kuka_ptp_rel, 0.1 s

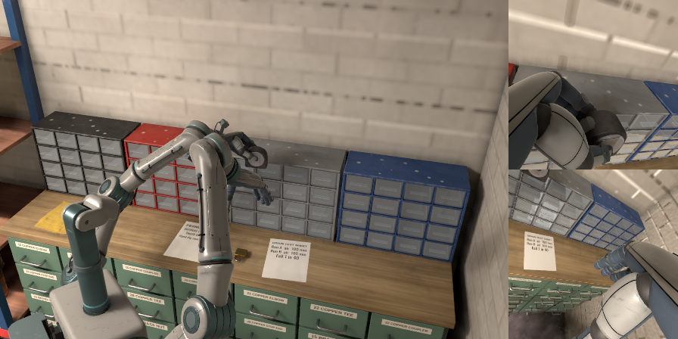R joints 152 30 93 66 -16 -141 90, 415 -120 1445, 0 0 -100, 99 14 0, 93, tips 15 -10 122, 21 103 119, 4 105 123, -13 105 119, -28 101 98. L joints 124 44 98 75 -80 -85 122, 675 196 1373, 56 -59 -58, -72 -70 1, 26, tips 15 -21 122, 22 -62 123, 4 -63 122, -12 -63 119, -28 -63 108. Torso joints 786. Camera -149 -976 2152, 49 71 -51, 82 -57 0

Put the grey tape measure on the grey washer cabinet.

R: PTP_REL {A1 0.04, A2 0.11, A3 0.00, A4 0.13, A5 0.03, A6 0.00, A7 0.03}
L: PTP_REL {A1 -0.58, A2 -0.41, A3 0.72, A4 -3.94, A5 0.05, A6 0.76, A7 -3.81}
L: GRIP(11.4)
